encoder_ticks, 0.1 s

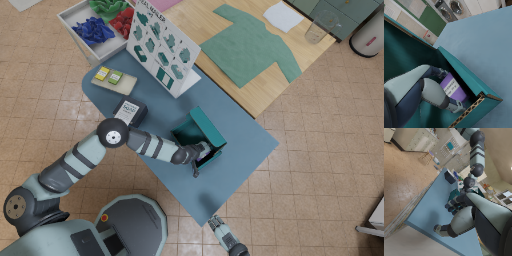R joints 137 40 6 104 -21 -43 -94, 457 -195 985, 1 24 -97, 7 97 24, 45, tips 13 11 104, 17 69 105, 4 68 105, -10 69 102. L joints 105 9 49 79 42 14 -20, 616 70 877, 0 1 -100, -100 4 0, 71, tips 13 2 105, 20 -83 106, 5 -80 106, -8 -36 46. Torso joints 745. Base. Camera 412 -31 1814, 25 23 -94, 79 -61 6
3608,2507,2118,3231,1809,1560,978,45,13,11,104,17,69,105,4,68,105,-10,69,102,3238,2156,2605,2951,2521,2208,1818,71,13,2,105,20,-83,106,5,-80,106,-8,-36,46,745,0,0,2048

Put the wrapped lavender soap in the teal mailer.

3609,2507,2118,3232,1809,1560,978,45,13,11,104,17,68,105,4,69,105,-10,69,102,3239,2157,2606,2952,2521,2208,1818,57,14,2,105,20,-84,106,5,-79,106,-8,-36,46,745,0,0,2048
